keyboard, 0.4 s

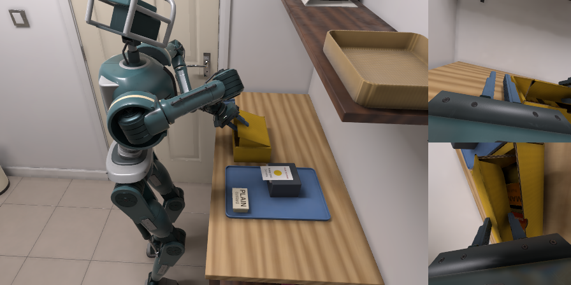R 139 779 1095, 76 65 0, -65 76 1, 37. L 104 768 1291, 99 -12 0, 0 -1 -100, 18. Base. Camera 1750, 1 62 78, 100 -2 0

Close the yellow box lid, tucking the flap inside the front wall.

R> a2 r1 w1 j2 z18
